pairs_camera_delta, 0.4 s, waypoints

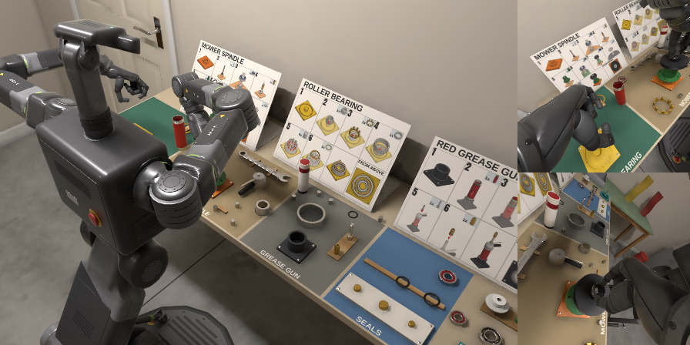R -155 -69 1469, 0 76 65, 52 55 -65, 11, tips 15 28 125, 16 64 126, 7 45 63, -10 42 56, -22 41 51. L -435 -248 1601, 17 91 38, -88 32 -36, 18, tips 17 -24 106, 17 -70 107, 6 -43 74, -10 -41 66, -21 -39 60. Base. Camera 1054, 0 -76 -65

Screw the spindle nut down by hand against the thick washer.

R: position x=+1 y=+0 z=-1 rotation rx=+0.1 ry=-33.2 rz=-28.5 grip=+4 thumb thumb_x=+0 thumb_y=-3 thumb_z=+0 index index_x=-1 index_y=+4 index_z=+0 middle middle_x=+0 middle_y=-2 middle_z=+9 ring ring_x=+0 ring_y=-2 ring_z=+6 little little_x=+1 little_y=-2 little_z=+6 | L: position x=+0 y=+0 z=+0 rotation rx=+0.1 ry=+0.0 rz=+0.0 grip=-1 thumb thumb_x=+0 thumb_y=-1 thumb_z=+0 index index_x=+0 index_y=+0 index_z=+0 middle middle_x=+0 middle_y=+0 middle_z=-1 ring ring_x=+0 ring_y=+0 ring_z=-1 little little_x=+0 little_y=+0 little_z=-1 | base forward=+0 left=+0 turn_left=+0.0
